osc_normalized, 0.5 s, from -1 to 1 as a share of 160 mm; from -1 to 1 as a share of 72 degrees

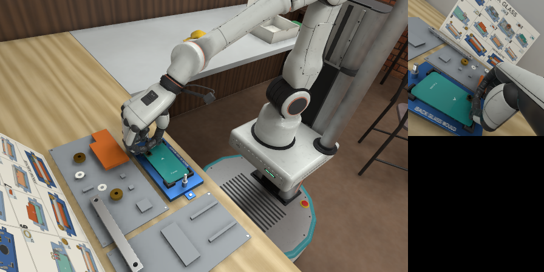R 552 -107 23, 9 0 -100, 100 -1 9, 0, tips 24 57 153, 27 74 155, 9 62 104, -14 57 93, -30 55 84. Base. Camera 837 396 616, -53 -52 -67, -77 63 12

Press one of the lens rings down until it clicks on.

[-0.004, -0.001, -0.052, 0.000, 0.000, 0.000, 1.00, 0.014, 0.059, -0.034, 0.017, -0.059, -0.039, 0.002, 0.002, -0.045, 0.001, 0.002, -0.039, 0.003, 0.009, -0.033, 0.000, 0.000, 0.000]
